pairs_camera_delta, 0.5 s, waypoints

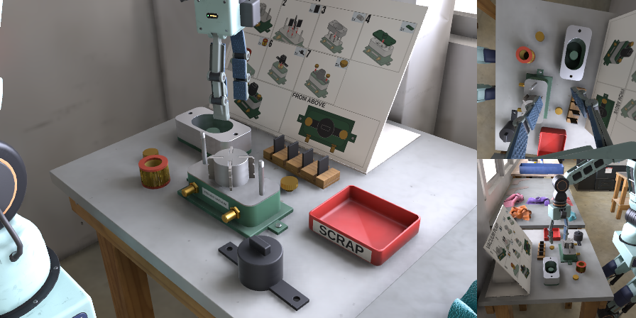R -12 -103 880, 5 86 52, 39 -49 78, 70. Camera 513, -5 -86 -51

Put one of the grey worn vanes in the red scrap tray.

position x=+38 y=+55 z=-72 rotation rx=-1.0 ry=-17.2 rz=-10.2 grip=-54
